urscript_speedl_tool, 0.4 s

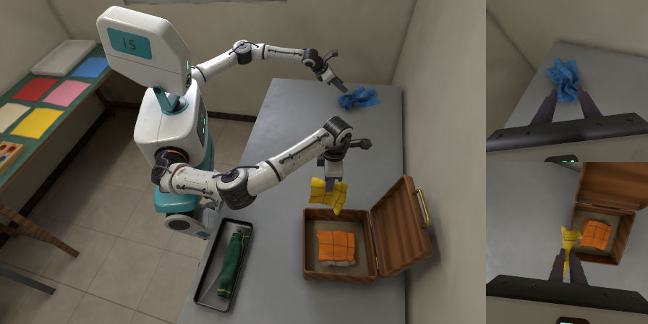R 164 825 531, 0 100 0, -14 0 -99, 12. L 352 929 1161, 64 76 11, 16 0 -99, 49. Base. Camera 1052, -11 77 62, 99 15 0

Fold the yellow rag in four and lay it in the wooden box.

speedl(in_tool([0.041, 0.080, 0.002, 0.00, 0.00, 0.00]), a=5) # right
rq_move(242) # right
speedl(in_tool([0.000, 0.000, 0.000, 0.00, 0.00, 0.00]), a=5) # left
rq_move(157) # left
set_base([0.000, 0.000, 0.000])
